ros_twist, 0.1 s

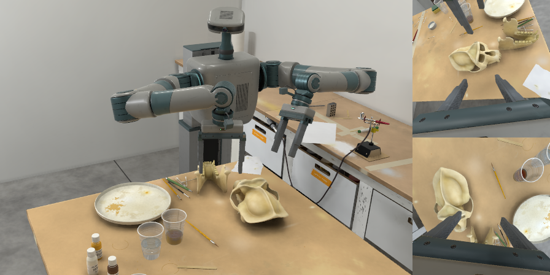R 597 -327 161, 0 0 -100, -44 -90 0, 117. L 588 -68 169, 21 -48 -85, -98 -6 -21, 83. Camera 1830 -1050 912, -80 43 -41, 47 88 2

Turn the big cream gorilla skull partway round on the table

right_twist: {linear: {x: 0.086, y: 0.196, z: -0.011}, angular: {x: -0.02, y: 0.02, z: 0.52}}
right_gripper: {position: 0.117}
left_twist: {linear: {x: 0.010, y: -0.021, z: -0.030}, angular: {x: -0.39, y: 0.26, z: 0.55}}
left_gripper: {position: 0.083}
